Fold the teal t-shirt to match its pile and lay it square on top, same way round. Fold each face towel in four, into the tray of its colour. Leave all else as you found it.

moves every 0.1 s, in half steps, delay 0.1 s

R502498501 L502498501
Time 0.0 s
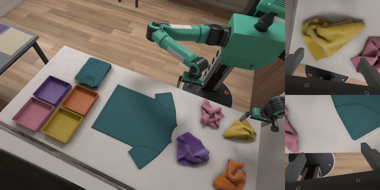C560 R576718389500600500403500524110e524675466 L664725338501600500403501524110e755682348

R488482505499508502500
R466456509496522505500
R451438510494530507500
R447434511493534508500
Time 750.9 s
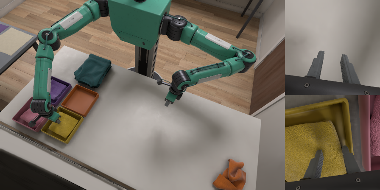C560 R374755347496600502408496540038e376670435 L543716363488599497547509588033e636664401

R504506501496500493500
R504508501496500493500
R504508501495500488500
R506508500492500483500
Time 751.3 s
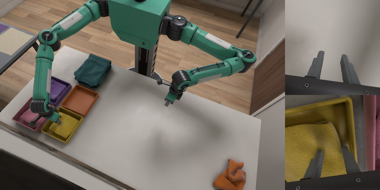C560 R375756347502600499408502540038e374672437 L543716363488599496547509588033e636664401

R506508500491500481500
R506508500491500481500
R506506500
R504502501497500495500
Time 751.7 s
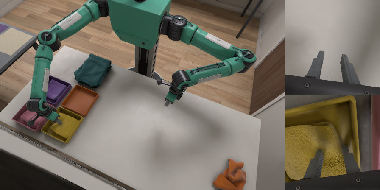C560 R376757346514599494410515540038e372675439 L543716364488599496547509588033e636664401

hold
hold
R501506502497496495500
R501506502495492490500
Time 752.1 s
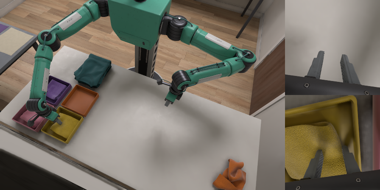C560 R376757346516598493409517539038e372676440 L543716363488599496547509588033e636664401

R501508502494490486500
R504506501494492484495
R506504500496494486500
R508504500498498493495
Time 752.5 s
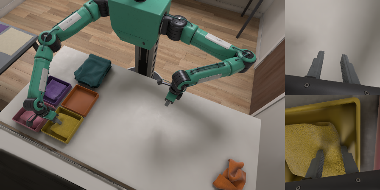C560 R377757346526596490410528533033e371679441 L543716364488599496547509588033e636664401

R508504500500500500500
R508502500502500507495
R510500501503498511500
R508500500505500512495e516488480
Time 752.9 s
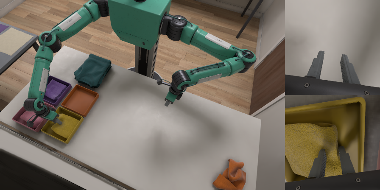C560 R378757345522597491408524533022e372678440 L543716363488599496547509588033e636664401

R506500500505500512500
R504500501503500509495
R503502503503500505500
R501502502501500502497
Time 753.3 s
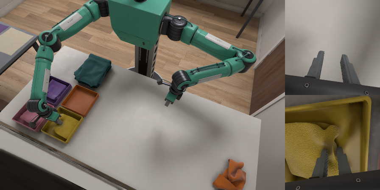C560 R379757345517598494407518533018e373675438 L543716363488599496547509588033e636664401

hold
R501502502500500500495
hold
R499504502500500500496
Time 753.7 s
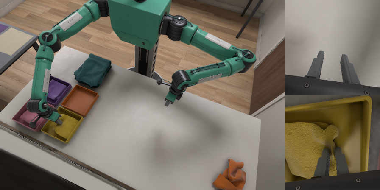C560 R379757345517598494407518533013e373675438 L543716364488599496547509588033e636664401

hold
R499504502499500502497
hold
hold
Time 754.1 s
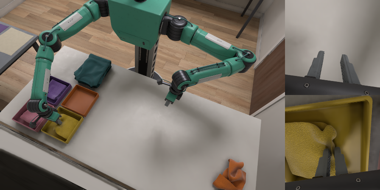C560 R379757345516598494407518533009e373675438 L543716363488599496547509588033e636664401

hold
R499504504500500500497
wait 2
R499498504
R499490504501500502500
R499484504
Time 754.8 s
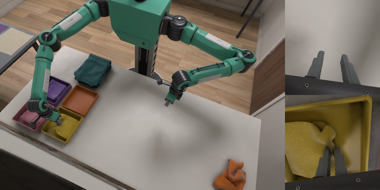C560 R379756345516599494407517533009e373674438 L543716363488599497547509588033e636664401

R499480504
R499478504
R499478504501500502500
R501472502
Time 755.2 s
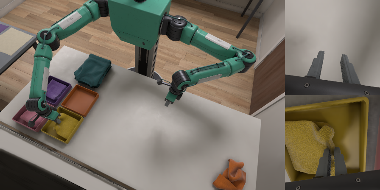C560 R379751345514599495407515533008e372672439 L543716363488599496547509588033e636664401

R504464501501502504500
R504460501501502504500
R503460503501502504500
R503460503501502504500
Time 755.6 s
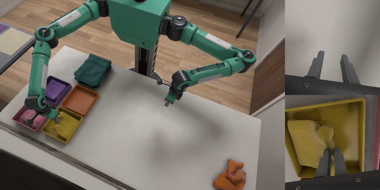C560 R380744345512599495407513535008e372667439 L543716363488599497547509588033e636664401

R503466503
R502476501501500502500
R501490502502500501500
hold
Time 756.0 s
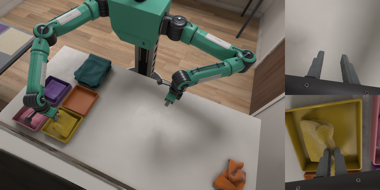C560 R380740345510599496407510535008e372664439 L543716363488599496547509588033e636664401

hold
hold
R496482505501502502500
R492468506503502505500
R492458506502502507500
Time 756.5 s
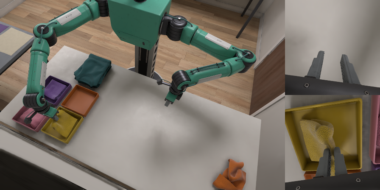C560 R380738345509600497407509536008e372662439 L543716363488599497547509588033e636664401

R491458508502502507500
R491460508502502507500
R491460508502502507500
R492460506502502507500
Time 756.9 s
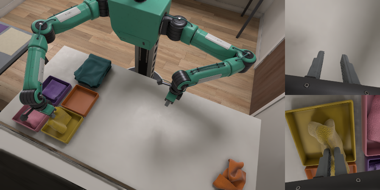C560 R378729346504600499407504537008e371657439 L543716363488599496547509588033e636664401

R489460507502504507500
R482470511e502480501
R470480516
R463484518
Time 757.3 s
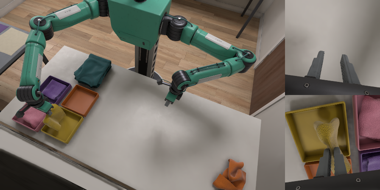C560 R375723348500600500408500539007e370652441 L543716363488599497547509588033e636664401

R463486518500502500500
R463486518
R465486519
R465484519500502500500
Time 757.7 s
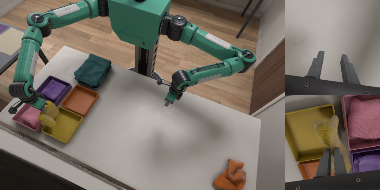C560 R367720351500600500408500540007e367651445 L543716363488599497547509588033e636664401

R466486517
R470492516
R473500515
R477502514
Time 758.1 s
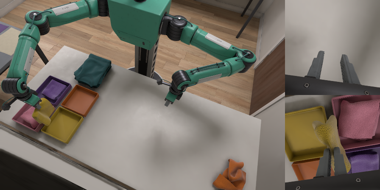C560 R361718354500600500408500540007e364651447 L543716363488599496547509588033e636664401

R478504512
R478502512
R478502512
R477502514
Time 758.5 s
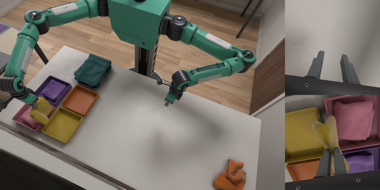C560 R356719356500600500408500540007e363652449 L543716363488599497547509588033e636664401

R478504512
R487502509
hold
hold
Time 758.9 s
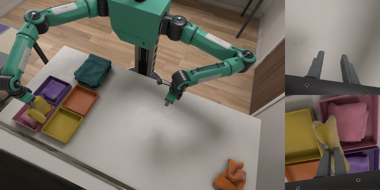C560 R352720358500600500408500540007e362653450 L543716363488599496547509588033e636664401

hold
hold
hold
hold
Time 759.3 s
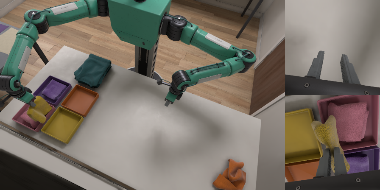C560 R352720358500600500408500540007e362652450 L543716363488599496547509588033e636664401

R502506501
R504516499
R506522500
R508522500
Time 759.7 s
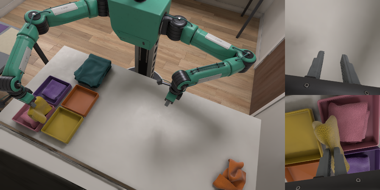C560 R353722357500600500408500540007e362654450 L543716363488599496547509588033e636664401

R511520499501500504500
R516518496504500507500
R519518493503500509500
R518518495503500509500
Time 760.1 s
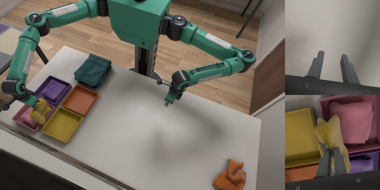C560 R356727356497600501408496540007e364655447 L543716364488599496547509588033e636664401

R516518496503500509500
R518518495503500509500
R523516492503500509500
R531512488505500510500
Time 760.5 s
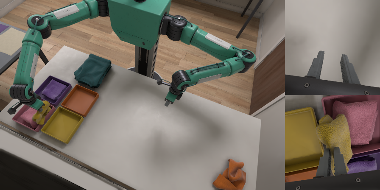C560 R360731355490599504409489540007e367656443 L543716363488599496547509588033e636664401

R533510487505500512500e536498465
R533508487505500512500
R533508489505500512500
R533510489505500512500
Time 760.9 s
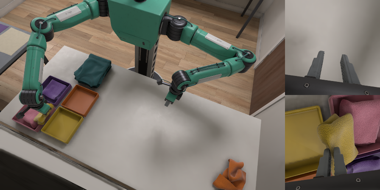C560 R367734351482598508410481539007e374656437 L543716363488599497547509588033e636664401

R531508488505500512500
R530506490503500509497
R529506492503500509500
R529506492503500509500
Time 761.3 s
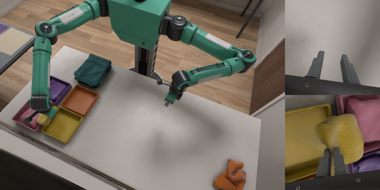C560 R373736348475596511412473539006e380657432 L543716363488599497547509588033e636664401

R528506490503500509500
R528506490503500509500
R530506490503500509500
R528504490503500509500
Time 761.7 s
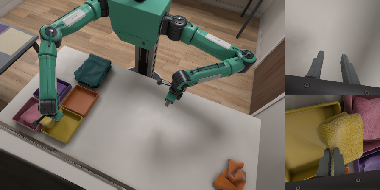C560 R379738346469594514414466538006e387658427 L543716363488599496547509588033e636664401

R516502494
hold
hold
hold
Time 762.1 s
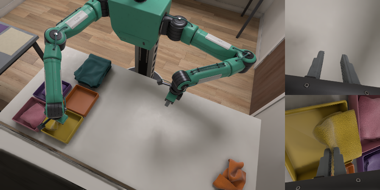C560 R383738344466593515415463537006e390659425 L543716363488599497547509588033e636664401

hold
hold
hold
hold
hold
